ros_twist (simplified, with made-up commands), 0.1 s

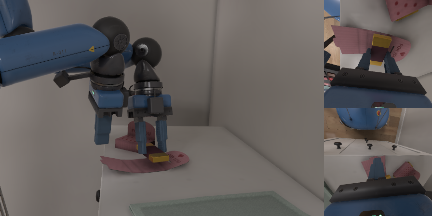R 360 -35 73, -4 25 -97, -18 95 26, 0. L 477 -19 42, 5 -25 -97, 98 19 0, 40. Camera 306 -757 275, 25 95 -18, 97 -24 5

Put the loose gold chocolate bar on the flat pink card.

right_twist: {linear: {x: -0.012, y: -0.004, z: -0.010}, angular: {x: 0.00, y: 0.00, z: 0.00}}
right_gripper: {position: 0.000}
left_twist: {linear: {x: -0.005, y: -0.006, z: -0.026}, angular: {x: 0.00, y: 0.00, z: 0.00}}
left_gripper: {position: 0.036}
